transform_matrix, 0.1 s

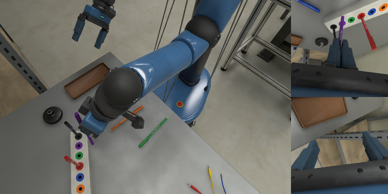R 506 -69 107, 72 25 -64, 67 -4 74, 94. L 664 274 152, 44 -26 -86, 79 57 22, 7. Camera 644 517 651, -29 -40 -87, -82 58 0
right matrix: -0.163 0.670 0.724 0.506 0.967 -0.036 0.251 -0.069 0.195 0.742 -0.642 0.107; gripper: 0.094
left matrix: -0.436 0.787 0.437 0.664 0.775 0.575 -0.262 0.274 -0.458 0.224 -0.860 0.152; gripper: 0.007

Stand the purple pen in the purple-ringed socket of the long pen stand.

right matrix: -0.163 0.670 0.724 0.506 0.967 -0.036 0.251 -0.069 0.195 0.742 -0.642 0.108
left matrix: -0.543 0.696 0.469 0.685 0.607 0.712 -0.354 0.282 -0.581 0.092 -0.809 0.148; gripper: 0.005
